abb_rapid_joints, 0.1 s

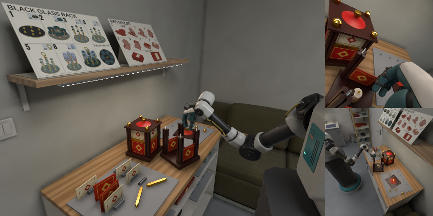R joints 26 26 108 1 -101 38, 497 -424 274, 5 -3 -100, 75 -66 5, 25, tips 14 27 125, 24 67 126, 6 67 125, -10 40 66, -22 39 60. Torso joints 443. Base. Camera 294 531 724, 33 -88 -33, -93 -36 0
MoveAbsJ [25.7,26.4,107.5,1.2,-101.2,37.6], vmax, fine, tool0;
g_MoveTo 25.0;
Set_thumb [14.4,26.9,124.7];
Set_index [23.7,66.9,125.7];
Set_middle [5.8,66.7,125.3];
Set_ring [-10.0,39.8,65.8];
Set_little [-21.7,39.3,59.6];
Set_torso [442.7];
Set_base [0.0,0.0,0.0];

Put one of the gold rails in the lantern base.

MoveAbsJ [25.8,26.3,107.4,1.0,-101.2,37.5], vmax, fine, tool0;
g_MoveTo 25.2;
Set_thumb [14.6,27.1,124.7];
Set_index [23.6,66.7,125.5];
Set_middle [5.8,66.8,125.3];
Set_ring [-10.0,39.8,65.9];
Set_little [-21.5,39.4,59.7];
Set_base [1.1,0.5,0.3];
